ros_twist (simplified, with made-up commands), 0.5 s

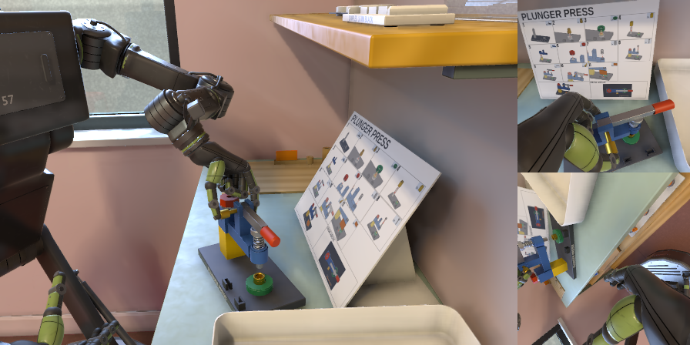R 418 -189 101, -41 90 17, 33 32 -89, 96, tips 15 -12 123, 21 106 124, 4 106 125, -13 107 122, -28 104 102. L 520 82 157, 32 -36 -88, -56 -82 14, 38, tips 13 -11 124, 13 -83 125, 6 -45 63, -10 -43 56, -22 -42 51. Base. Camera 888 -499 504, -45 82 -37, 88 47 -3

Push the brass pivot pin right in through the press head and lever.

right_twist: {linear: {x: -0.002, y: 0.001, z: 0.001}, angular: {x: 0.00, y: 0.00, z: 0.00}}
right_gripper: {position: 0.096}
right_thumb: {thumb_x: 0.000, thumb_y: 0.000, thumb_z: 0.000}
right_index: {index_x: 0.000, index_y: 0.000, index_z: 0.000}
right_middle: {middle_x: 0.000, middle_y: 0.000, middle_z: 0.000}
right_ring: {ring_x: 0.000, ring_y: 0.000, ring_z: 0.000}
right_little: {little_x: 0.000, little_y: 0.000, little_z: 0.000}
left_twist: {linear: {x: 0.004, y: 0.010, z: 0.001}, angular: {x: -0.03, y: 0.03, z: 0.02}}
left_gripper: {position: 0.019}
left_thumb: {thumb_x: 0.000, thumb_y: 0.000, thumb_z: 0.000}
left_index: {index_x: 0.000, index_y: -0.002, index_z: 0.002}
left_middle: {middle_x: 0.000, middle_y: 0.000, middle_z: 0.000}
left_ring: {ring_x: 0.000, ring_y: 0.000, ring_z: 0.000}
left_little: {little_x: 0.000, little_y: 0.000, little_z: 0.000}
cmd_vel: {linear: {x: 0.000, y: 0.000}, angular: {z: 0.000}}
